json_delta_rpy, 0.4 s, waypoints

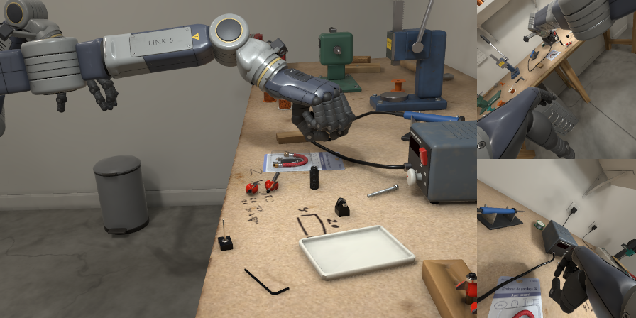R 676 -611 51, 11 -27 -96, 29 -91 29, 0, tips 17 37 106, 19 53 108, 6 43 72, -10 40 64, -22 39 58. L 484 -80 77, -3 -9 -100, -51 86 -6, 96, tips 15 12 123, 21 -106 124, 4 -106 125, -13 -107 122, -28 -104 102. Camera 106 -1069 298, 59 73 -35, 76 -65 -7

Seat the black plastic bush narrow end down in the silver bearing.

{"right": {"position": {"x": -17.3, "y": -4.8, "z": 5.0}, "rotation": {"roll": -6.7, "pitch": 11.8, "yaw": 7.3}, "thumb": {"thumb_x": -0.1, "thumb_y": 1.2, "thumb_z": -0.5}, "index": {"index_x": 0.1, "index_y": -0.9, "index_z": -0.2}, "middle": {"middle_x": -0.1, "middle_y": 0.0, "middle_z": 0.9}, "ring": {"ring_x": 0.0, "ring_y": 0.1, "ring_z": -0.2}, "little": {"little_x": 0.2, "little_y": 0.0, "little_z": 0.0}}, "left": {"position": {"x": 0.0, "y": 0.5, "z": 0.7}, "rotation": {"roll": 0.0, "pitch": -0.1, "yaw": 0.0}}}
